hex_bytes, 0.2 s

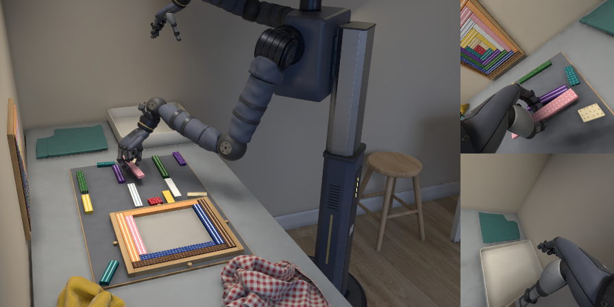R -243 374 1953, 0 100 0, -88 0 47, 96, tips 15 -12 123, 21 106 124, 4 106 125, -13 107 122, -28 104 102. L -336 751 1602, 2 100 2, 86 -3 50, 21, tips 15 -28 125, 24 -64 125, 6 -64 126, -10 -40 63, -22 -40 57. Base. Camera 804, 1 40 91, 100 -1 0

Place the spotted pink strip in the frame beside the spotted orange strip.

8008008008008008000008008008008008008008008008008008008008008008006717F479F78E7EE62DEFB800800800800800800800800800800800800800800800800800800
